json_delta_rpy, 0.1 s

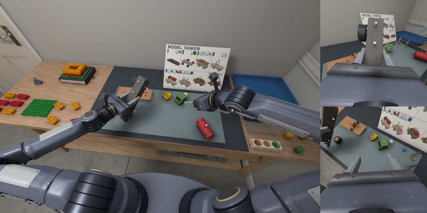R 471 -94 1025, 54 46 -70, 63 -78 -2, 77. L 488 198 992, 82 -55 -14, -56 -83 -1, 46. Base. Camera 47 11 1502, 61 8 -79, 12 -99 0

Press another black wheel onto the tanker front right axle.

{"left": {"position": {"x": -10.8, "y": 24.8, "z": -0.4}, "rotation": {"roll": -8.3, "pitch": 6.7, "yaw": 0.8}, "grip": 0.33}}
